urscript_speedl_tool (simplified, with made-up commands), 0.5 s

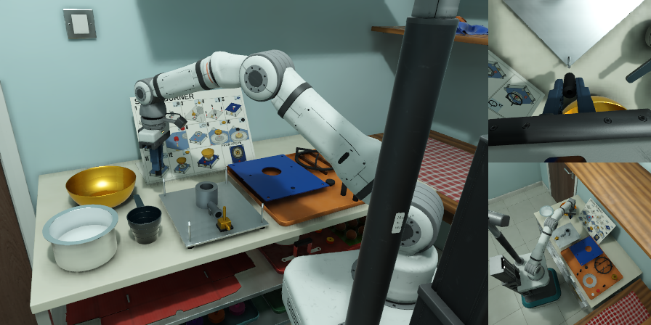R -246 464 963, 1 100 0, -21 0 -98, 17. Base. Camera 585, 1 42 91, 100 -3 0

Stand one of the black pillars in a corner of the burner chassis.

speedl(in_tool([0.019, 0.003, 0.031, 0.11, 0.00, 0.00]), a=5)
rq_move(226)
set_base([0.000, 0.000, 0.000])
